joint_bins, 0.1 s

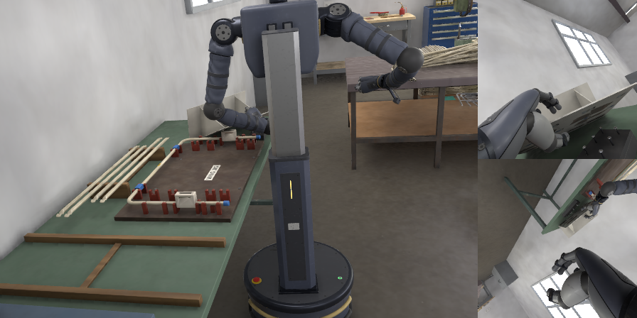R joints -53 45 22 111 -27 33 -41, 376 -393 1057, 100 -4 0, 4 94 -35, 34, tips 15 22 124, 24 71 126, 6 72 125, -10 40 66, -22 40 59. L joints -4 18 -57 82 -89 -89 126, 414 186 915, 78 34 -52, -37 -40 -84, 46, tips 15 -16 124, 24 -78 125, 6 -78 126, -10 -40 66, -22 -39 60. Torso joints 895. Base. Camera -1728 -17 1562, 92 13 -37, 9 -99 -11

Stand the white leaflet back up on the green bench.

128 128 128 128 128 128 128 92 128 128 128 128 128 128 128 128 128 128 128 128 128 128 128 128 128 128 128 128 128 128 110 128 125 128 128 131 127 128 132 128 128 128 128 128 128 128 128 128 128 128
